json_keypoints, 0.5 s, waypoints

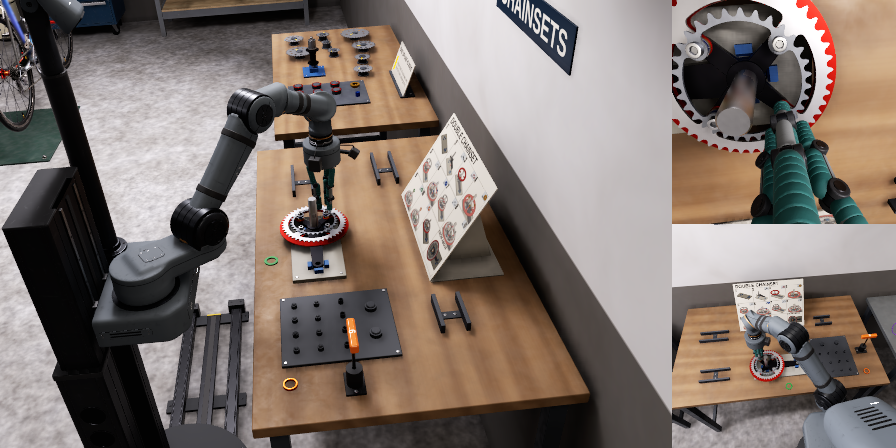R 492 380 77, 0 1 -100, -64 77 1, 19. Base. Camera 455 -1169 1070, 3 82 -57, 100 -8 -5
{"arm": {"points": [492.6, 379.0, 197.0, 504.5, 364.9, 76.8, 479.5, 395.2, 77.2]}, "base": [0.0, 0.0, 0.000]}

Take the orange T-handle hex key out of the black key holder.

{"arm": {"points": [492.5, 373.6, 242.7, 504.8, 359.2, 122.5, 479.6, 389.3, 122.8]}}
